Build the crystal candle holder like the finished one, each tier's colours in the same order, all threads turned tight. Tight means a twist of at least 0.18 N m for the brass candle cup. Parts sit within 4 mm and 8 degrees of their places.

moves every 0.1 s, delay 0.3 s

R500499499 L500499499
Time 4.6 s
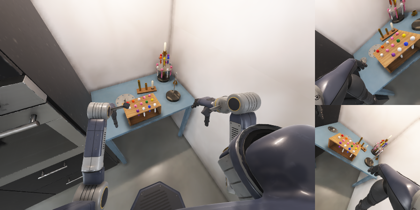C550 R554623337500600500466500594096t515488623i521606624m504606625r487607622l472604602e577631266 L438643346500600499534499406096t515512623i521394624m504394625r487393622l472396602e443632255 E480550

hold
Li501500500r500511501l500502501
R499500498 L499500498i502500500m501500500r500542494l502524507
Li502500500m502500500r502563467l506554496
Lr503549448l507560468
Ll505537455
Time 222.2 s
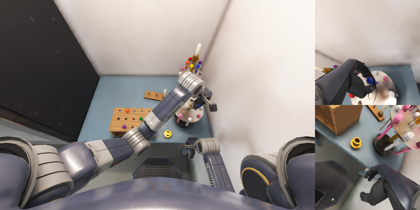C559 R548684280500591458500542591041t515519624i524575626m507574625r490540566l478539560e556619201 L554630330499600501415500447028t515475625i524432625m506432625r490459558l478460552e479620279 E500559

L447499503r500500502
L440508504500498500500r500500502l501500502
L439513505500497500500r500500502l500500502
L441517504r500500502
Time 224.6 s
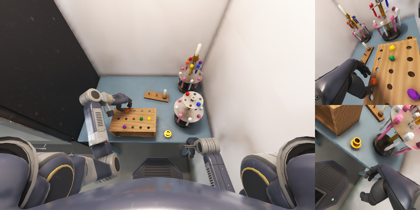C559 R548684280500591458500542591041t515519624i524575626m507574625r490540566l478539560e556619201 L451660340500600500424500435029t515476625i523431625m506431625r490460566l478461559e449634257 E500559

hold
hold
L501499499
hold
L501500499
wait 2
L500507499500497500500
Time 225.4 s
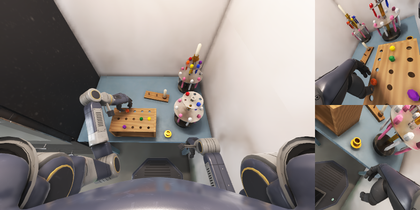C559 R548684280500591458500542591041t515519624i524575626m507574625r490540566l478539560e556619201 L451660340500600500424500435029t515476625i523431625m506431625r490460566l478461559e449634257 E500559

L500514499500495500500
L500515498500496500500
L500511499
L500506499
hold
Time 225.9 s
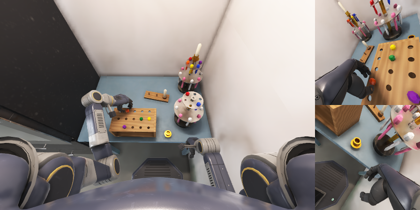C559 R548684280500591458500542591041t515519624i524575626m507574625r490540566l478539560e556619201 L451663340500600500426500432029t515476625i523431625m506431625r490460566l478461559e449635255 E500559

hold
hold
Lt500494500i500505500m500505500
hold
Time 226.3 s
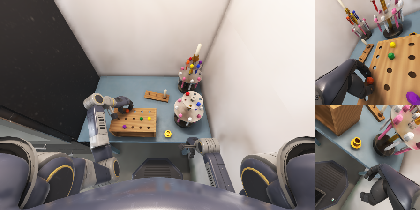C559 R548684280500591458500542591041t515519624i524575626m507574625r490540566l478539560e556619201 L451667340500600500427500431029t515476625i523431625m506431625r490460566l478461559e449635253 E500559

Lt500494500i500505500m500505500
Lt500495500i500505500m500506500
Lt500495500i500505500m500505500
Lt500500499i500505500m500501500
Lt501495498i500501499m500502498
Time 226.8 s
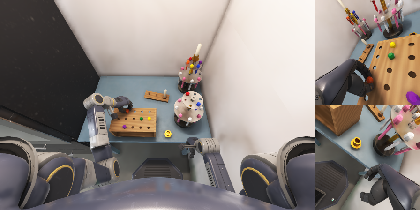C559 R548684280500591458500542591041t515519624i524575626m507574625r490540566l478539560e556619201 L451667340500600500427500431018t515469625i523437625m506437626r490460566l478461559e449635253 E500559

Lt501490497i500502499m500504498r500500498l500499499
Lt501487497i499503498m500505498r500500497l501500497
Lt501491498m500504499r500500497l501499497
L500498499m500505498r500500497
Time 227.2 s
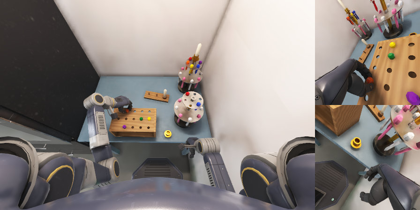C559 R548684280500591458500542591041t515519624i524575626m507574625r490540566l478539560e556619201 L451666340500600500427500431015t515469624i524439626m506439625r490460566l478461559e449635253 E500559

L501494498r500500497l501499498
L501492498r500500497l500500498
L500492499r500500497l500500498
L500492500t500491498i499505499r500499497l500500498
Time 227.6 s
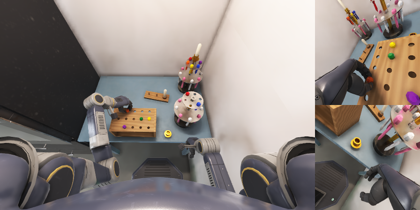C559 R548684280500591458500542591041t515519624i524575626m507574625r490540566l478539560e556619201 L451666340500600500427500431014t515468624i524438625m506439626r490460562l479460556e449635253 E500559

L500493499l500499498
L500494499l500499498
L500494499t501490497r499499499
L500493499l500499499
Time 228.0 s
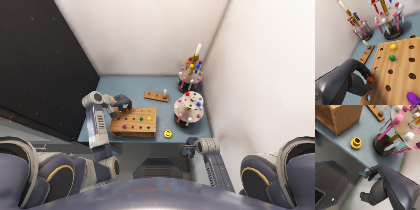C559 R548684280500591458500542591041t515519624i524575626m507574625r490540566l478539560e556619201 L451663340500600500428500431014t515468624i523439625m507439625r490459558l479460553e449635254 E500559

L500492499r500499499
L500490499t501490497m499506498r500499499
L500487499r500499499
L500483499t501489497r500499499
